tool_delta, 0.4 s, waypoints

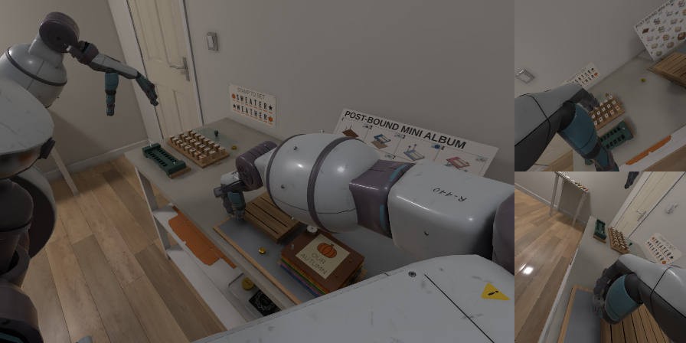R -76 500 549, -1 100 3, -46 -3 89, 15, tips 22 40 153, 34 78 154, 8 73 154. L -423 270 824, 0 100 0, -76 0 -65, 119, tips 21 14 152, 30 -130 154, 6 -130 154. Base. Camera 1353, -2 55 83, 100 3 0

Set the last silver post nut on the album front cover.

R475433448500500500485t501514496i498492498m500494498 L501500500500500500500 B500500500
